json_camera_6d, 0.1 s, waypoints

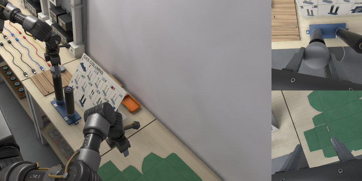R -63 240 1048, 9 57 82, 58 63 -51, 70. L -447 -118 1371, -13 69 72, 43 69 -58, 55. Camera 1255, 13 -69 -72
{"right": {"position": [-0.063, 0.240, 1.048], "rotation": [0.807, -0.520, 0.279, 0.584, 0.634, -0.507], "gripper": 0.070}, "left": {"position": [-0.447, -0.118, 1.371], "rotation": [0.893, -0.234, 0.384, 0.431, 0.689, -0.583], "gripper": 0.055}}

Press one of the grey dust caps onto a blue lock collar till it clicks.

{"right": {"position": [-0.064, 0.240, 1.049], "rotation": [0.807, -0.521, 0.279, 0.584, 0.634, -0.507], "gripper": 0.070}, "left": {"position": [-0.446, -0.118, 1.373], "rotation": [0.889, -0.240, 0.391, 0.440, 0.687, -0.578], "gripper": 0.045}}
